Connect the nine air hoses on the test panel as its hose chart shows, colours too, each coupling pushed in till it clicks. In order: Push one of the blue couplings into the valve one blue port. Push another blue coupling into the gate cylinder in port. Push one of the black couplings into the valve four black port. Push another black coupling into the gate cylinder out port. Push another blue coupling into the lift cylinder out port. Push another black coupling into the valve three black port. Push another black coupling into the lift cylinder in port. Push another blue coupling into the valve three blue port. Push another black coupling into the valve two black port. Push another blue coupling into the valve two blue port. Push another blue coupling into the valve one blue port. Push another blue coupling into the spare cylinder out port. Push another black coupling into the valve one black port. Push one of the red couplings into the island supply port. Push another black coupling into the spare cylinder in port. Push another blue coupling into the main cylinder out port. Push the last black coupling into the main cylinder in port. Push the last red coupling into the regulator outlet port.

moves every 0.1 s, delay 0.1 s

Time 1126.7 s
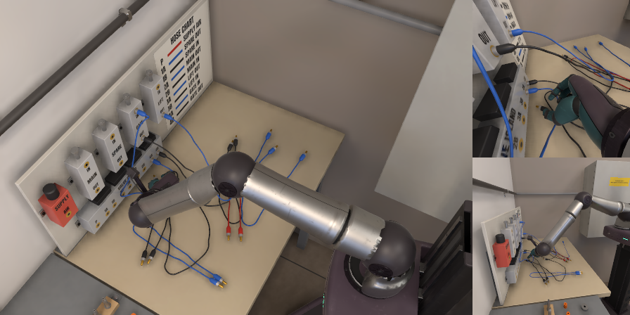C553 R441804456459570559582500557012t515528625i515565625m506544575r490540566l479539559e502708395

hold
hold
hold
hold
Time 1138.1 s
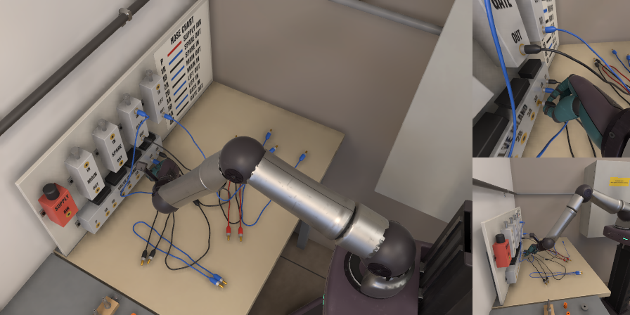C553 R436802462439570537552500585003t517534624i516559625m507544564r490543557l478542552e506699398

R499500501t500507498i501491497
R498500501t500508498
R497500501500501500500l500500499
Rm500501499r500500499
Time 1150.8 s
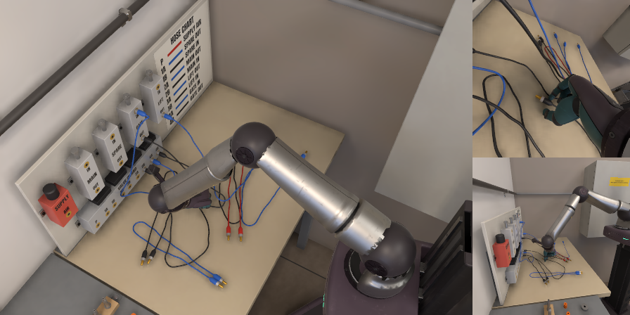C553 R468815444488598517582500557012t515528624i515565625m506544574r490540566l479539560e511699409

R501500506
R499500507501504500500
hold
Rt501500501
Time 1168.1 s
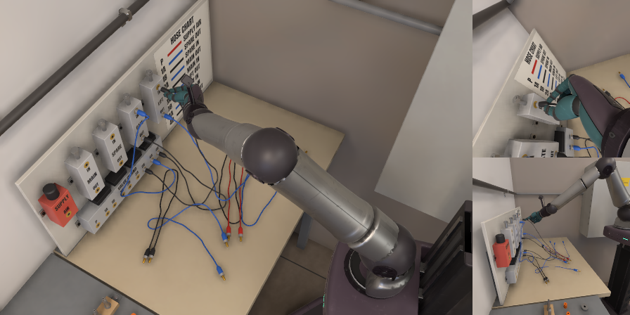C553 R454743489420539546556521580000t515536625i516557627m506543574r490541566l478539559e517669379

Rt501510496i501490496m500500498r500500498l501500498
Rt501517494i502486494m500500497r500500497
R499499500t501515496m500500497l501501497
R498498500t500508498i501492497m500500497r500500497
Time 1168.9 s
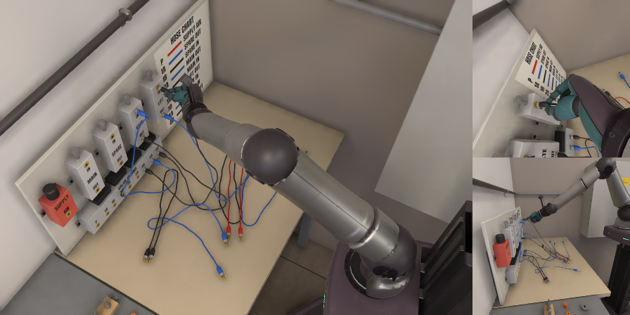C553 R454742489420539546556521580000t514538624i516556626m507544569r490541561l479540555e517669379

R491499503
R490499503
R488499503500500501500
R488499503
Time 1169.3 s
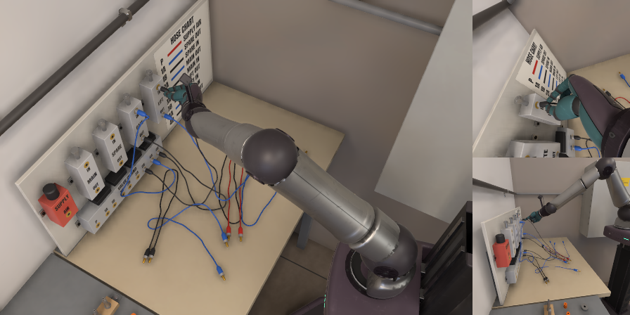C553 R454742489421539547557520580000t512539624i516557626m507544568r490542560l479541554e516670380

R488500503m500500501r500500501l500499501
hold
hold
hold
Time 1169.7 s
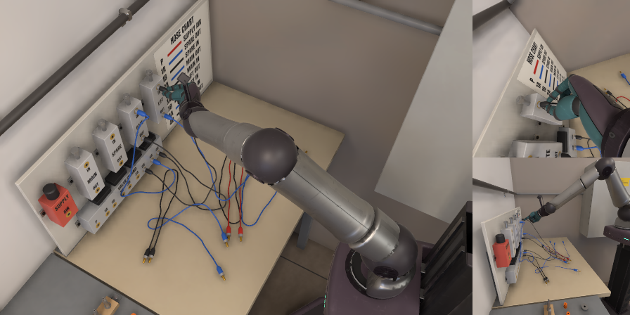C553 R452742490421539547557521579000t512539624i516558626m507544569r490541561l478540555e516670380

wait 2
R497500500t504505498i501491497m500500501
R501500499t503499500i500498499m500500502r500500502l501500502
R503500499t503491500i499505499l500500502
R504499498t502489500i499508499m500500502r500500502
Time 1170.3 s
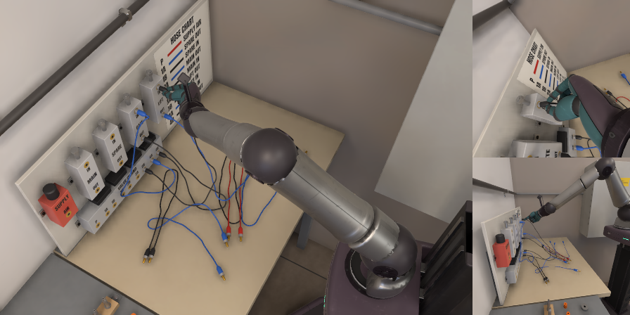C553 R452742490420539547557521580000t513538624i516558626m507544570r490541562l479540556e516670380

R511494494500500499500t502490500i499508499m500500502r500500502l500500502
R522489490500501498500t500495500m500500502e509486487
R536488485499506496500i500502500m500500502r500500502e516479484
R546495483497510492500i500500501m500500502r500499501l500500501
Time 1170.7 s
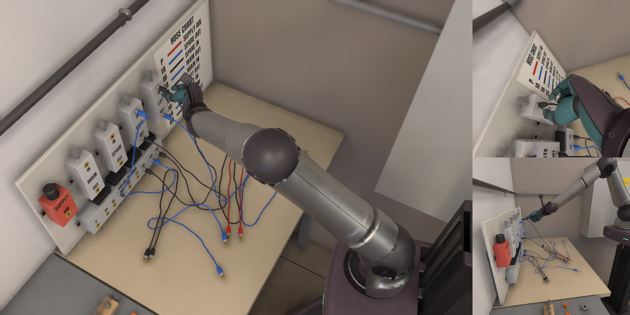C553 R456740488421540547557520579013t515527624i515566625m507544573r490541565l478540558e518668378

R548507486494515489500r500499501
R546519491492517487500t500501500
R543529498490519486500
R541535502489520486500
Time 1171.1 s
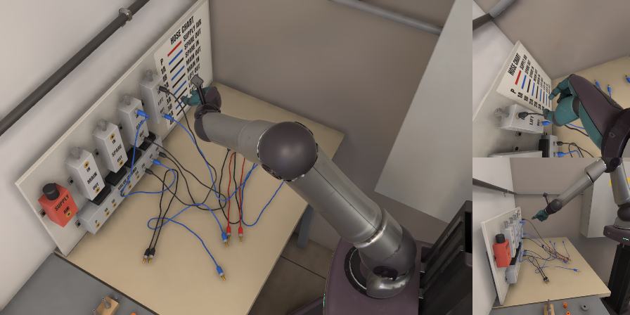C553 R470742485433550555570517569013t515527624i515566626m507544574r490540566l478540559e524662376

R540538507488520487500
R540539510488520487500
R540539514487519488500
R539540516486519489500
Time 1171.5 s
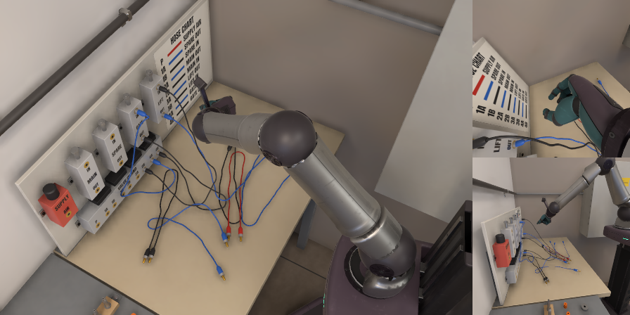C553 R483754487454565561585513551012t515528624i515566626m507544574r490540566l478540559e525663384

R539540518486519490500
R539540519485519491500
R540540520485519492500
R540540520484519493500e499533543
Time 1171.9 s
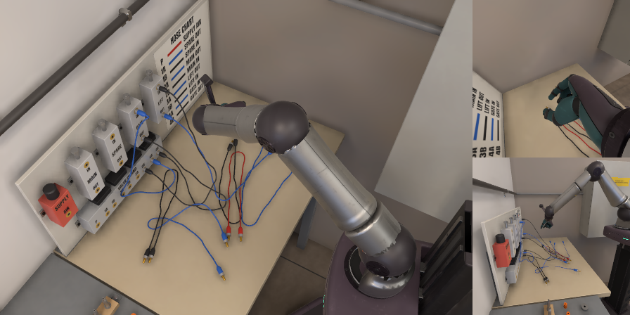C553 R495767493474577558595509531012t515528624i515566626m507544574r490540566l478540559e523670396

R541540521484519494500
R540540521484519494500e508538548
R541539522483519495500e516540553
R541539522483519496500e523543556
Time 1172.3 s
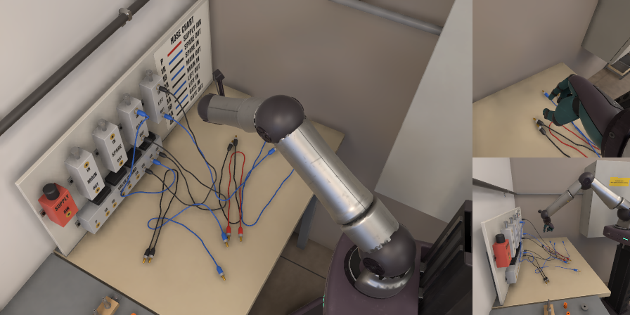C553 R508780499490587547599506510012t515528624i515566626m507544574r490540566l478540559e524680409

R541537522483519498500e530546557
R540536522483518499500e533550554
R537537520484517500500e530554546
R533538517486514500500e526556539
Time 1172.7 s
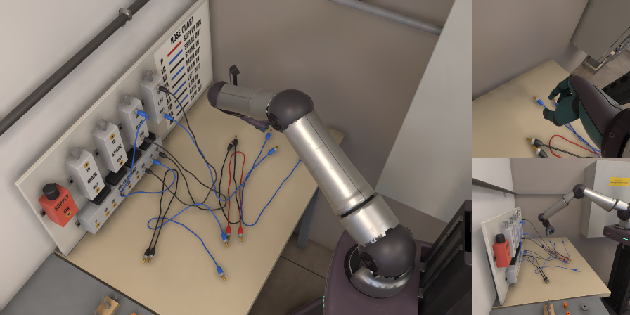C553 R520792506501595532599502489012t515528624i515566626m507544574r490540566l478540559e531693426

R524536511490510500500e520550529
R515530506e513538519
R508520502
hold
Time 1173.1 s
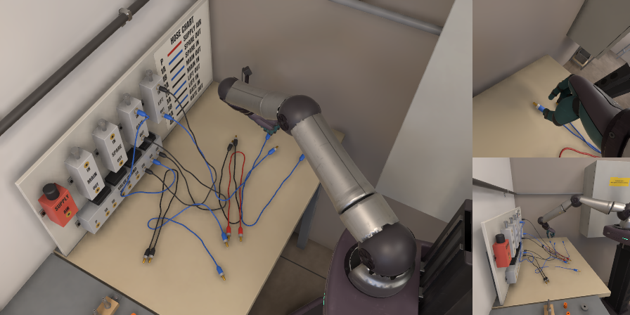C553 R527803509504598521598500478012t515528624i515566626m507544574r490540566l478540559e538708437

R502504499500500500500
hold
hold
R500499499
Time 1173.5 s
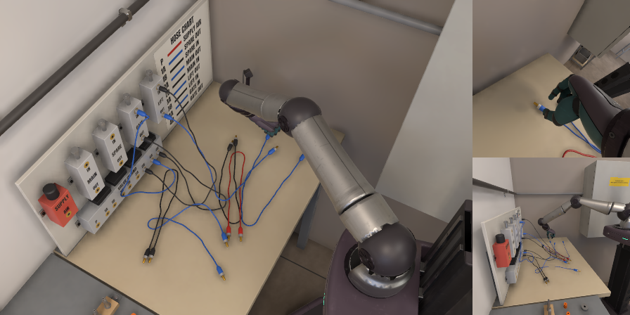C553 R528805510505598520598500478012t515528624i515566626m507544574r490540566l478540559e539711438

R500500499
R500508500500502500500
R501517501500503500500
R501524501500504500500
R501526500500504500500
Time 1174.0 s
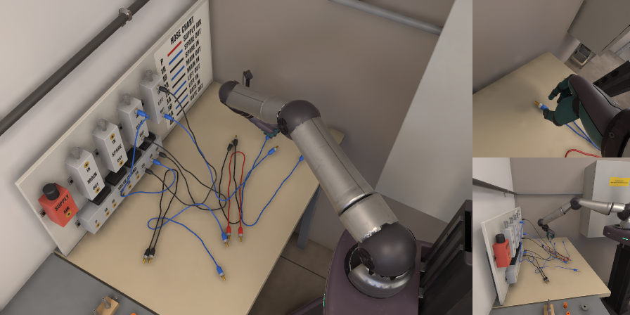C553 R528808510505598520597500476012t515528624i515566626m507544574r490540566l478540559e539714438

R501521499
R501514499
R501507499
hold
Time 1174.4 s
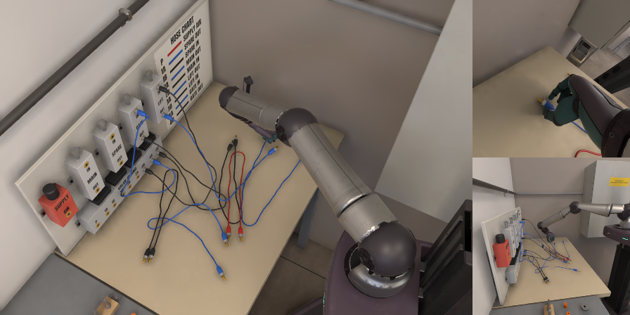C553 R528814510506598520596500474012t515528624i515566626m507544574r490540566l478540559e538722439

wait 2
R500500499
Rt500504501i500494500
hold
R501501499t500504500i501493499
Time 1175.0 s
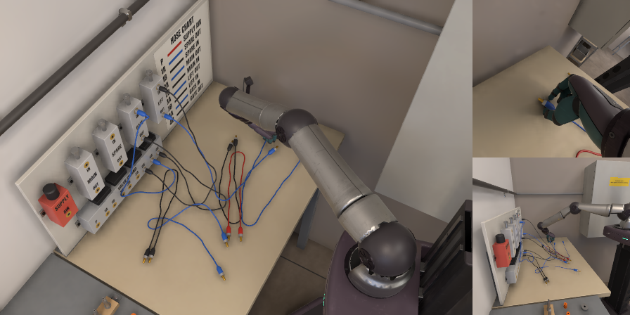C553 R528815510506598520596500474010t515529625i515564626m507544574r490540566l478540559e538723439

R501501499500499500500t500507500i501493500
R502501499
Rt500507499i500495500
R502501498501500500500t501507498i501494498
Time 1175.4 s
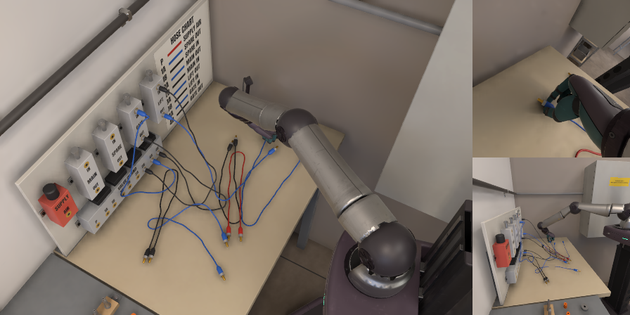C553 R527814510505598520597500474004t515532626i516558627m507544574r490540566l478540559e538722439

R502501497507502498500t501513495i502488495m500500497r500500498l501500498
R501501496514503496500t502519493i504482492r500500497
R500501495519504494500t502521493m500500497l501500497
R499501495522505493500i502483493m500500497r500500497
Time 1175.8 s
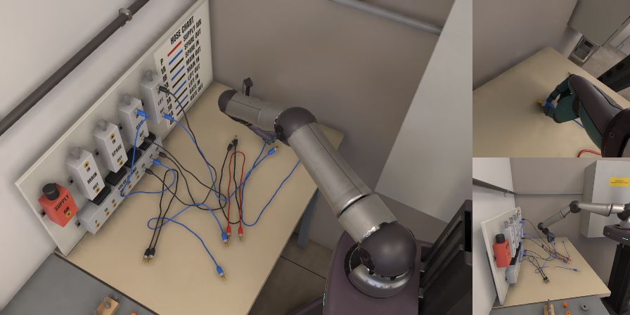C553 R528815510507596528596500473002t514533625i518556625m507544572r490540564l479540557e538720438

R499502494523505492500t503520493m500500497r500500497l501500498
R499502495523505492500t504520493m500500497r500500497l500500498
R499503494523505492500t506520493m500500497r500500497l500500498
R499504495523505491500
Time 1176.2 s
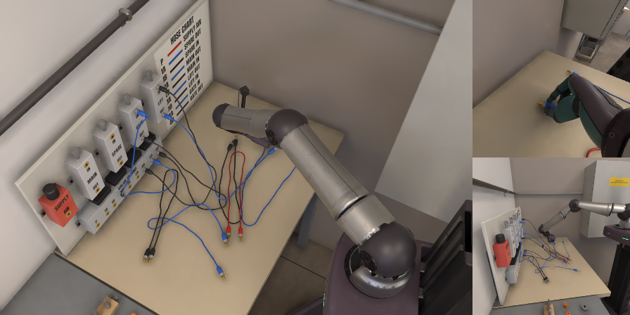C553 R528814510516586549595500468001t513534624i516556625m507544568r490540560l479540555e532718435

R499504496523506491500m500500497r500501497l500501498e474523483
R499503496522505491500
R499493496517503493500m500500497l500501498
R498479494512499495500m500501498r499501499
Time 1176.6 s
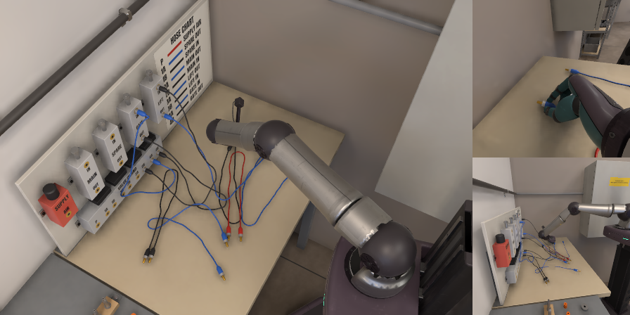C553 R528815509527571566593500462002t515534625i516556625m507544565r491541557l479541552e525722430

R495460489510493497500
R492445482511488497500
R488441474513483497500r500501499l500501499
R486442469514480496500
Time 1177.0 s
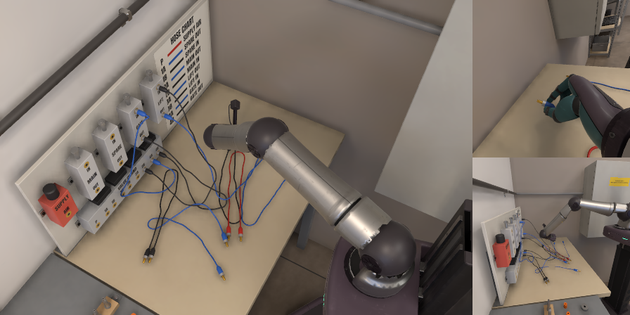C553 R526803507524561575595500469002t515534625i516556625m507545563r490542557l478541551e520714424

R483447465514479497500
R481450462514478498500e480451444
R479453458513477499500e483455441
R476456454512476499500e486459439
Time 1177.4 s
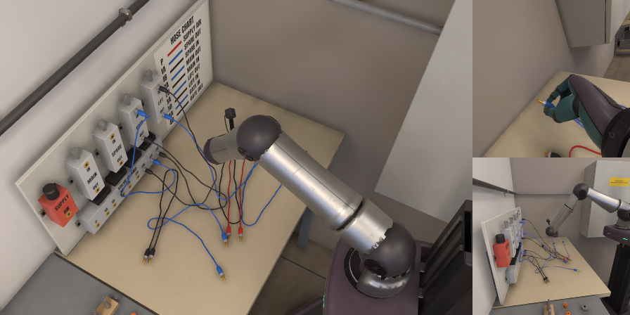C553 R520786497507548587600500492002t515534625i516556625m507545563r490542556l478542551e514695410

R472459450510476500500e491462439
R468463447509476501500
R465468445507476501500
R461473444505476502500
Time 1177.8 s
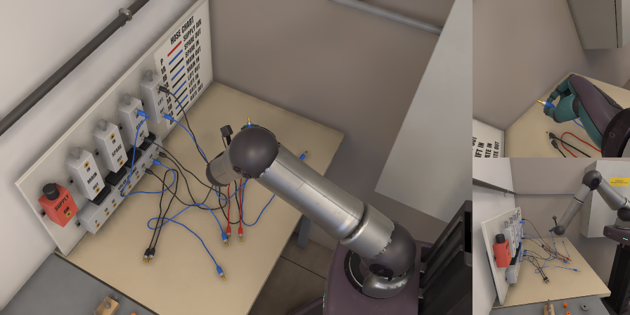C553 R510773482484538591598500518002t515534625i516556625m507545563r490542556l478542551e511683391

R458480444504476501500
R454488445502476501500
R451497447501476500500
R449504449499476500500
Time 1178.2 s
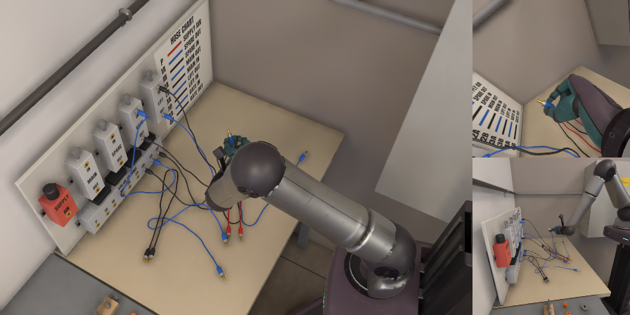C553 R496767464460535585591500542002t515534625i516556625m507545563r490542556l478542551e512675376

R447512453498477499500
R445518457496477498500
R443524463495478496500
R441529469494478494500
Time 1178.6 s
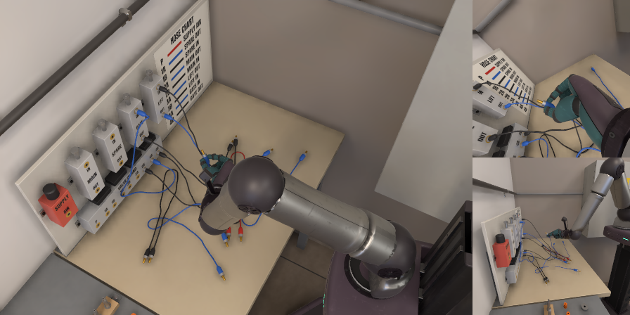C553 R478771449442537572578500563002t515534625i516556625m507545563r490542556l478542551e511674367

R439533479492480492500
R439536489491481490500
R441538502489483487500e486523515
R444538512487485484500
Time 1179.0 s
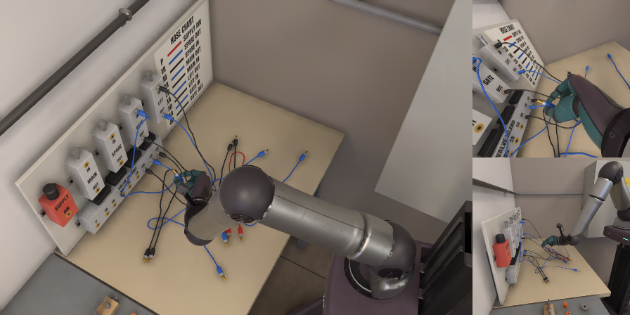C553 R459782442432548555563500578002t515534625i516556625m507545563r490542556l478542551e507680366

R450536520486489481500
R456533524486491480500
R463530524486494480500
R469526523487495482500
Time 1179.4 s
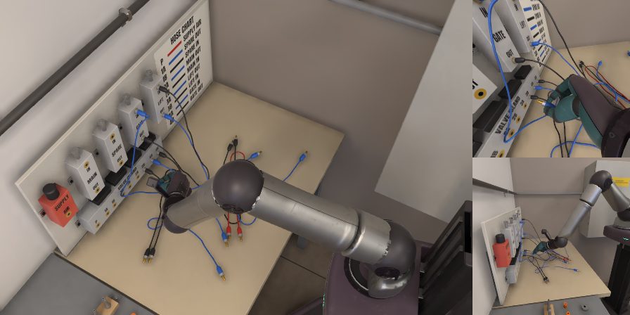C553 R444794447438567540553499585002t515534625i516556625m507545563r490542556l478542551e503687375

R474522520490497486500
R479517516493498490500
R486511510
hold
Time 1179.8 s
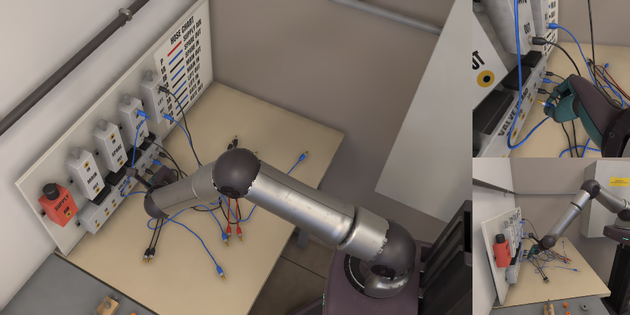C553 R435801452448580531551500586002t515534625i516556625m507545563r490542556l478542551e503694387

hold
R500500501
hold
hold
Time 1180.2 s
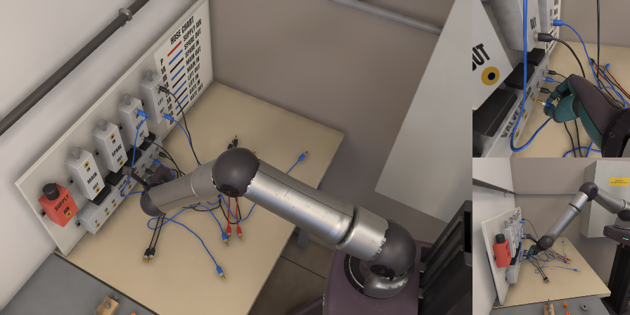C553 R434802453449581530551500586002t515534625i516556625m507545563r490542556l478542551e503697389

hold
R498499503497499495500
R495499505495498491500t504519494i503484494r500501500
R494499507495498491500t504518494i503485494
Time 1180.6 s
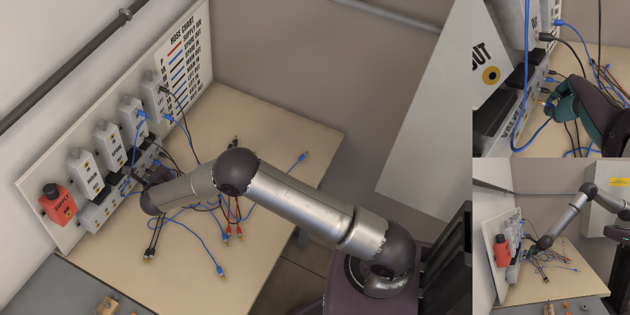C553 R434802453451582528550500587002t515534625i516556625m507545563r490542556l478542551e503697390

R494499506t504517494
R497499503498499497500i502485494
Rt503516495
R500499500i501486495
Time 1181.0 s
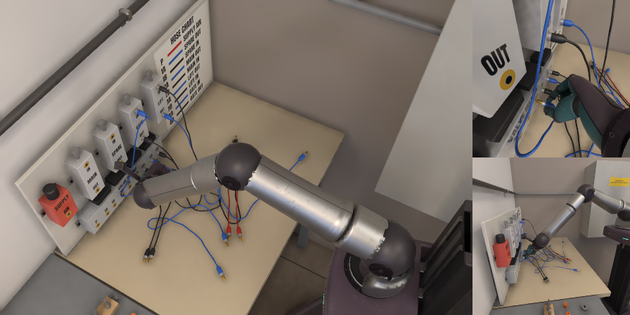C553 R432803455456586525549500587002t515534625i517557626m507545563r490543556l478542551e504699394

hold
hold
Rt503515495
hold
